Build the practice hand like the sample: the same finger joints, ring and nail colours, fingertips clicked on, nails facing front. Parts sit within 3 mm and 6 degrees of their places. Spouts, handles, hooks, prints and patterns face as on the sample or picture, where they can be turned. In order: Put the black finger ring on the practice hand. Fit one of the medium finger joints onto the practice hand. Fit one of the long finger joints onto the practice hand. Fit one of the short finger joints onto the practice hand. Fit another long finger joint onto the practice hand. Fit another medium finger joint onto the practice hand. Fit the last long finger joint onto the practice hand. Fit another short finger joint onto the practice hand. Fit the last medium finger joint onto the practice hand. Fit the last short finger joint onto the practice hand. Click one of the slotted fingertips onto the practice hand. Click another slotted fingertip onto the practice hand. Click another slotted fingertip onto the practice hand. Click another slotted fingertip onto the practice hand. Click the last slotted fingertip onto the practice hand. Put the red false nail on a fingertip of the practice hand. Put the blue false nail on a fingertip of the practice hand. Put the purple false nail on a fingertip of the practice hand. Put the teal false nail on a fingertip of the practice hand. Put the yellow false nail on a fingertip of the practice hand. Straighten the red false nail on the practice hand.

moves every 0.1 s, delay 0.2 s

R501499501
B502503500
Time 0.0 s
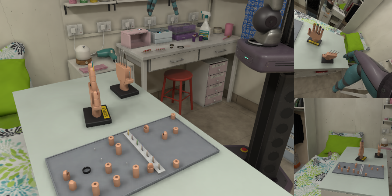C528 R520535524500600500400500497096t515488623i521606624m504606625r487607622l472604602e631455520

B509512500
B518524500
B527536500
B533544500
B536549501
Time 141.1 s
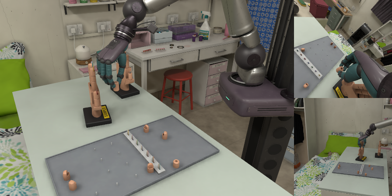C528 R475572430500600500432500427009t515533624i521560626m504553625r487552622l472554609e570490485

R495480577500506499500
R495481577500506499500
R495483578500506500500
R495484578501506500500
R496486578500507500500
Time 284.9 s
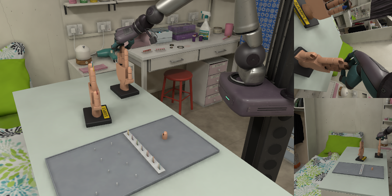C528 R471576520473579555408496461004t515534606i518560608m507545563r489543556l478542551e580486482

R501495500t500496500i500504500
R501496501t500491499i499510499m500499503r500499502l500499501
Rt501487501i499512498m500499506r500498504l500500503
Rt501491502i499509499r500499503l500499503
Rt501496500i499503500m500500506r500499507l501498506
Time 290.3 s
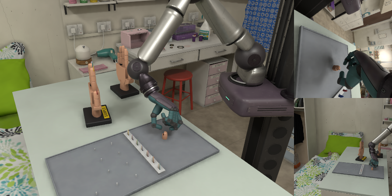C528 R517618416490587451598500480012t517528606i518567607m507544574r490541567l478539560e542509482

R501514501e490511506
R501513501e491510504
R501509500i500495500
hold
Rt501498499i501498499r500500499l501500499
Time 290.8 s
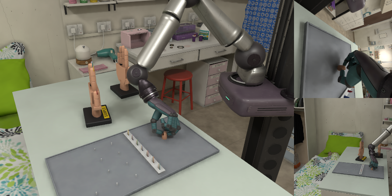C528 R517623416490587451598500480006t517532606i518562608m507544574r490541567l478539560e539513484

Rt502502499i501497498m500500497r500500497l501500498
Rt501505497i501495496l501500497
Rt501506498m500500497r500500497
Rt501507497i501493497m500500497r500500497l501500497
Rm500500497r500500497
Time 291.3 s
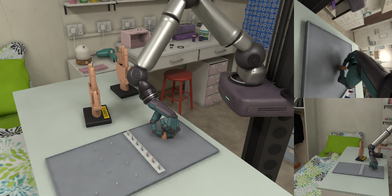C528 R516624416490587451598500480005t518532606i518561607m507544572r490540564l479539558e538514484

R501496501m500500497r500500497l501501498
R501488501i501492497m500500497r500500497l500500498e503497510
R500475504500502500500e508493522
R497462510500506500500m500500497r500501497l500500498e515489535
R492451521500513500500t500504498i501494497m500500497l500501498e527480541
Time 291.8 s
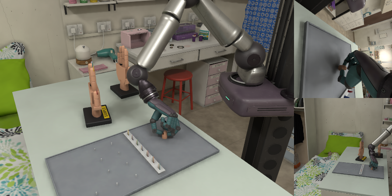C528 R517622416490587451598500480005t518532606i518561608m507544567r490540560l479540554e539513484

R487444534500521501500t499502499i501496498r500501498
R483442545500528500500m500501499r500501499l500501499
R480444553499533500500l500501500
R478449557499536500500t500503498i501495497r500501499l500501500
R476453560499538500500t500504498i501494497m500500499
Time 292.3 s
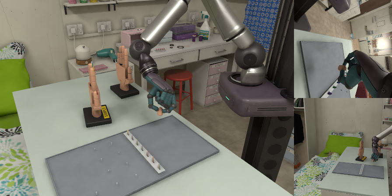C528 R511600429476587456588500452005t518532606i518561608m507545564r490542557l478541552e556501500

R475456561500539500500t500505498i501493497r500501499l500501499
R474459562500540500500t500506497i501492496
R473461563500541500500
R472464565500542500500
R472465565500542500500t500505497i501493496
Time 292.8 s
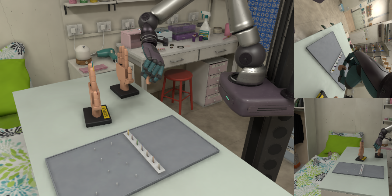C528 R499582455457587475550500413005t518532606i518561608m507545563r490543556l478542551e579490502

R471467566500543500500t500506497i502492496
R471469566500543501500t500505497i501493496
R470472567501544501500t500504498i501494497m500500499
R469474568501544501500t500505497i501493496
R469477568500544500500t500506497i502492496
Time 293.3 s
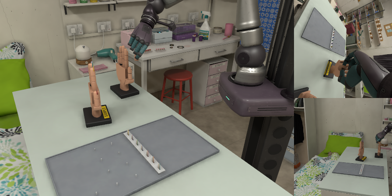C528 R487569482450587504492500400005t518532606i518561608m507545563r490543556l478542551e590485496

R468481568500544500500
R468485567500544500500
R468493565501542501500
R470501560501539501500
R475513549501532501500
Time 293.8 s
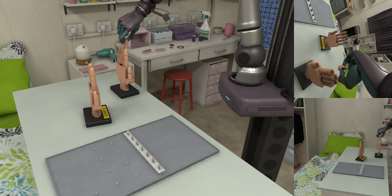C528 R475562511463587531436500423005t518532606i519561608m507545562r490543556l478542551e589485494

R483524534501522501500
R491530519501513500500
R497529508
R499521502
R501512500
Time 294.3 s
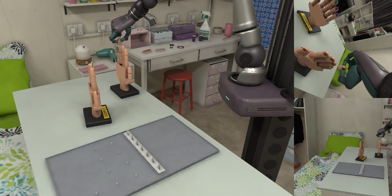C528 R468570525474587542415500447005t518532606i519561608m507545562r490543556l478542551e580488497

R501505500
hold
hold
hold
hold
hold
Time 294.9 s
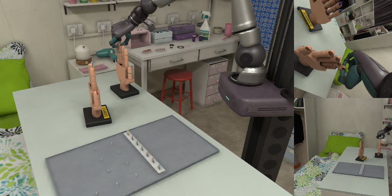C528 R468573525474587542415500447005t518532606i519561608m507545562r490543556l478542551e579489498

R501499499
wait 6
R500500500500505499500t501514493i502485491m500500502r500500501l501499501
R500501500499511497500t502523486i504478483
R499502500498515495500t504527482i505474479m500500501
R499502500498516495500t504527483i503474480r499501499l500500499
R500504500499512496500t504523486i504477484m500501498r499501498l500501499
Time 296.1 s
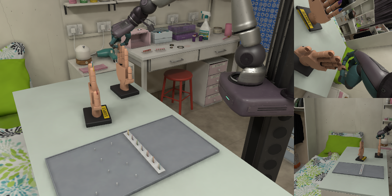C528 R468574525478588543412502453005t517533606i521560608m507545564r490543557l478541552e577488494

R501507500499508498500t503521487i504479486
R501510500t503522486m500500499
R501514500t503525483i505478484
R502518500t504527481i505476482
R503520499t506529479i506473478
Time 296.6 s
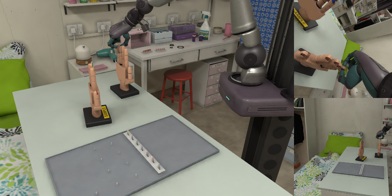C528 R468575525487589544406504465006t517532608i518560608m507546562r490543556l478542551e574489490

R502519499t507528480
R503520498t507528481
Ri506473480
hold
R501510498
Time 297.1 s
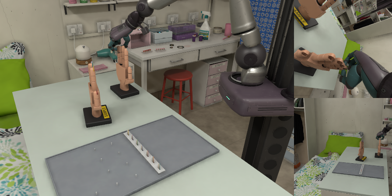C528 R468578526487589544406503466003t514534605i518560608m507545562r490543556l478542551e573489491

R501506498
R500502498
R500500498
R500500498
hold
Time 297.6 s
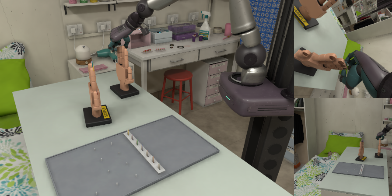C528 R468578526488589544406504466003t514535605i518560608m507545562r490543556l478542551e573489490

hold
hold
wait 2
R501501498506501501500
R501501497511502502500
R501500497511502502500
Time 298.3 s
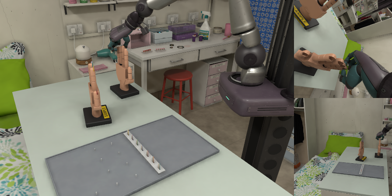C528 R468578526488589544406504466003t514535606i518560608m507545562r490543556l478542551e573489490

hold
hold
R501501499
hold
hold
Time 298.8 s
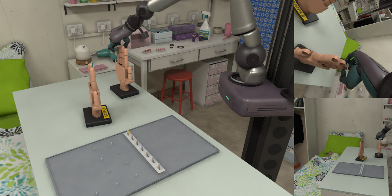C528 R468578526488584553405506468003t514535606i518560608m507545562r490543556l478542551e573489484

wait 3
R501500499t504515491i503484491
R501498499t500499500i500499500
R501497499t500498500i500502500
R501497500t500496500i499504500
Rt501490500i499510499m500499503r500499502l500499501
Rt501487500i498513499m500499506r501496504l501498505
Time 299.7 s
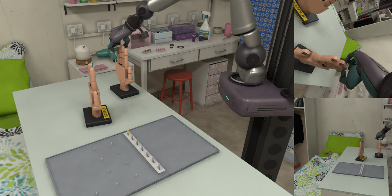C528 R468577525488584553405506468005t514533606i518561609m507545562r490543556l478542551e573489484

Rt502491500i499509499m500500507r500499505l500498504
R501499500i499503500m500500506r500499503l501498506
Rt502500500m499500506r500501505
Ri500499500l501499504
R501495500
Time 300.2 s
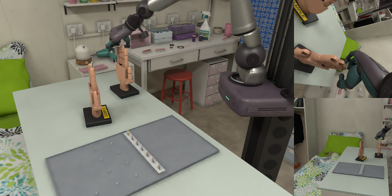C528 R468577525488584553405506468023t516521606i516573608m507544570r490541561l478539556e573489484

R501486499m500500501r500500502
R503476493499500500500
R506469482498499500500r500499501
R509467469496499499500r500499501
R512470458495498499500
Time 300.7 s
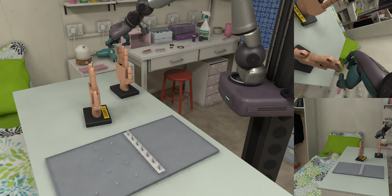C528 R468572524487584553405506468022t517521606i517572608m506544574r490541565l479539559e575488484

R512476454494498498500
R512483458494498498500
R509490469
R506495483497499499500
R503498493
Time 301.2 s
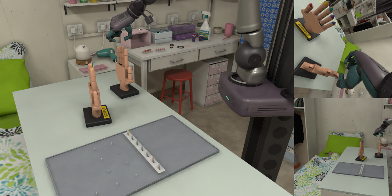C528 R472562507488588546406505465022t517521606i517572608m506544574r490540566l479539559e585485479

hold
hold
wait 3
R505501505500497502500t501505500i501495500
R509504509500495503500
R513510514500492505500i501495500
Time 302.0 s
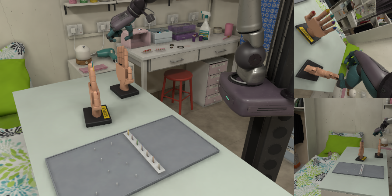C528 R473562505488588545407505464022t517521606i517572608m506544574r490540566l479539559e586485479

R515515516499492505500
R512518513500494504500t500501500i500499500
R508517508500496503500t499498500i500498500
R504511503t500505498i501492497m500500498r500500498l500501498
Rt500501499i500498499m500500501r499500500l500501500
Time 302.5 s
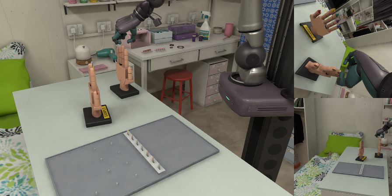C528 R477567509479588543410500456014t517527606i518567608m506544574r490540566l479539559e589484482

Rt501507498i501494498m500500498r500500498l500500499
Rt500499502i499505502m500500502r500500501l500500501
Rm500500501
hold
Rt500498500r500500501
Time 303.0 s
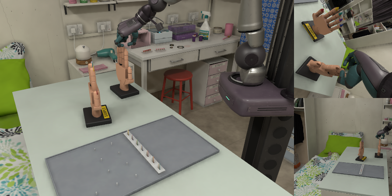C528 R477569510477587543411499455009t517530606i518563607m506544573r490540565l478539559e589484483

hold
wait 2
R501504501
R501508501
R501513501
R501514501500501500500t500505500i500495500
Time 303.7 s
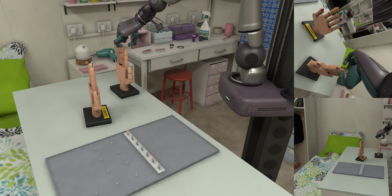C528 R477569510478587543411499455013t517527606i517567608m506544574r490540566l478539559e589484483

R501515501
R501513500i501495500
R501509500500500500500i501495500
Rt500501500
Rt500498500i500498499
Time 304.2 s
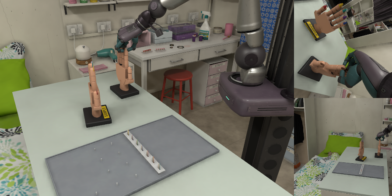C528 R477575510478587543410499456006t517532606i518562608m506544574r490540566l478539559e586485484

Rt501502498i501495497m500500497r500500497l501500498
Rt501506497i501492495
Rt501507497m500500497r500500497l501500497
Rt501508497i501490496m500500497r500500497
Ri502490496m500500497r500500497l500500498
Rm500500497r500500497l500500498
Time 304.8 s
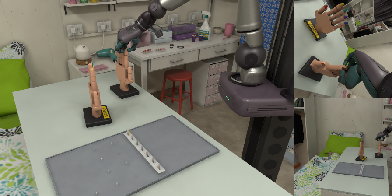C528 R477576510478587543411500455005t517532606i518561608m506544571r490540563l479540557e586485484

Rm500500497r500500497l500500498
hold
Rt501508496m500500497r500501497l500501498
hold
Rm500500497l500501498
hold
Rm500501498r499501499l500501499
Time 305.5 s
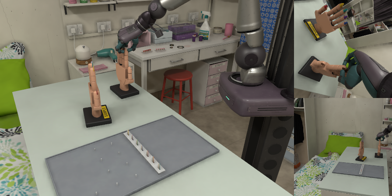C528 R477576510478587543411500455005t517532606i518560608m506544564r490541557l478541552e586485484

R501501501500499500500
R501501500501495500500
R501501500501491499500r500502499
R501501500501487499500
R500501500501486500500
R500501500501489500500
